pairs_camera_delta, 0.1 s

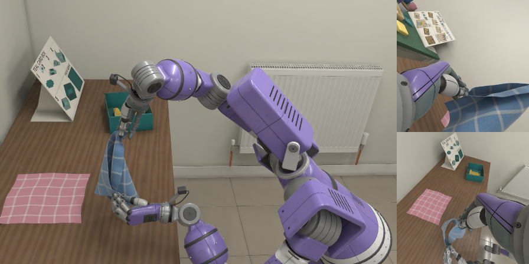R -226 2 1234, -37 90 21, -8 -26 96, 0, tips 14 46 125, 23 51 126, 6 51 128, -13 47 122. L -244 196 1267, -80 -44 40, 58 -40 71, 0, tips 16 -43 126, 22 -50 126, 8 -50 127, -13 -47 122. Base. Camera 1051, 6 -84 -54

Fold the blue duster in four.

R: position x=+5 y=-1 z=+2 rotation rx=+2.8 ry=-6.2 rz=-4.9 thumb thumb_x=+5 thumb_y=+33 thumb_z=-17 index index_x=-4 index_y=-21 index_z=-11 middle middle_x=+0 middle_y=-14 middle_z=-8 | L: position x=+5 y=+2 z=-8 rotation rx=-1.9 ry=+3.5 rz=+0.0 thumb thumb_x=+4 thumb_y=-37 thumb_z=-18 index index_x=-3 index_y=+21 index_z=-10 middle middle_x=-4 middle_y=+12 middle_z=-7 ring ring_x=+0 ring_y=-1 ring_z=+0 | base forward=+0 left=+0 turn_left=+0.0
